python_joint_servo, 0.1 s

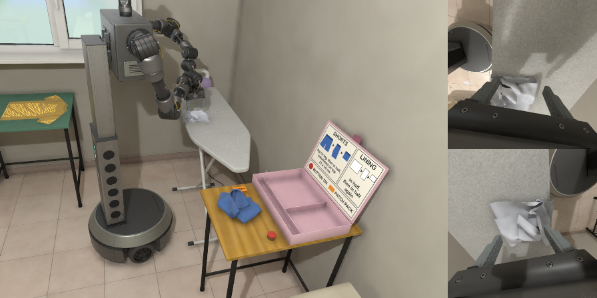R joints 17 -4 -46 99 37 -105 -69, 450 2 173, 15 14 -98, -98 16 -12, 86. L joints 82 24 -115 102 -52 -16 63, 481 137 178, 9 -17 -98, 98 -18 12, 88. Torso joints 945. Base. Camera -334 -1714 1049, 44 73 -53, 88 -46 9
right.servo_j([0.304, -0.078, -0.810, 1.728, 0.638, -1.837, -1.204])
right.gripper.move(0.086)
left.servo_j([1.424, 0.423, -2.008, 1.779, -0.916, -0.274, 1.095])
left.gripper.move(0.088)
torso.move(0.945)
base.move(0.000, 0.000, 0.000)

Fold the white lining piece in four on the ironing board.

right.servo_j([0.344, -0.124, -0.769, 1.639, 0.650, -1.884, -1.240])
right.gripper.move(0.088)
left.servo_j([1.434, 0.386, -2.001, 1.687, -0.952, -0.168, 1.085])
